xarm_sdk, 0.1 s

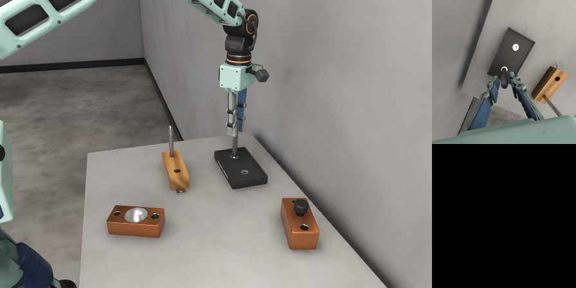R 651 76 121, 0 0 -100, -87 -50 0, 28. Base. Camera 187 -650 528, 43 77 -47, 88 -48 1
arm.set_servo_cartesian([651.3, 75.6, 121.1, -180.0, -0.1, -60.2])
arm.set_gripper_position(174)
base.move(0.0, 0.0, 0.0)

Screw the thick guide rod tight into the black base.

arm.set_servo_cartesian([651.5, 75.6, 121.0, -180.0, -0.1, -32.2])
base.move(0.0, 0.1, 0.0)
